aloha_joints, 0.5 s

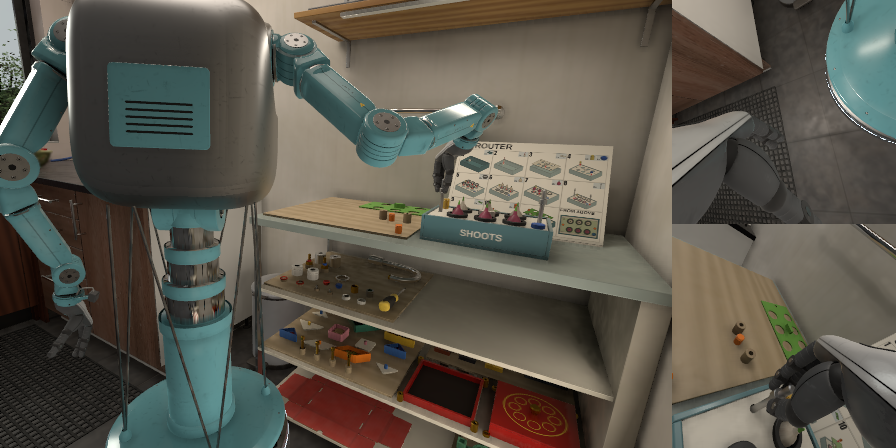R joints -37 31 85 90 84 -91 -59, 107 -650 893, 1 2 -100, 100 4 1, 10, tips 14 33 124, 24 56 126, 7 59 125. L joints -17 27 -38 59 -10 -26 49, 28 340 444, -54 17 -83, -84 -1 54, 96, tips 15 12 123, 21 -106 124, 4 -106 125. Torso joints 292. Base. Camera -840 -263 1007, 97 -9 -23, -9 -100 4
[-0.294, 0.479, -0.655, 1.025, -0.177, -0.447, 0.859, 1.00, 0.015, 0.012, 0.123, 0.021, -0.106, 0.124, 0.004, -0.106, 0.125, -0.640, 0.548, 1.488, 1.575, 1.472, -1.597, -1.034, 0.10, 0.014, 0.033, 0.124, 0.024, 0.056, 0.126, 0.007, 0.059, 0.125, 0.292, 0.000, 0.000, 0.000]

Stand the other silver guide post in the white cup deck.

[-0.294, 0.479, -0.655, 1.025, -0.177, -0.447, 0.860, 1.00, 0.015, 0.012, 0.123, 0.021, -0.106, 0.124, 0.004, -0.106, 0.125, -0.636, 0.544, 1.481, 1.569, 1.468, -1.590, -1.044, 0.17, 0.014, 0.030, 0.124, 0.025, 0.060, 0.126, 0.007, 0.062, 0.125, 0.292, 0.000, 0.000, 0.000]
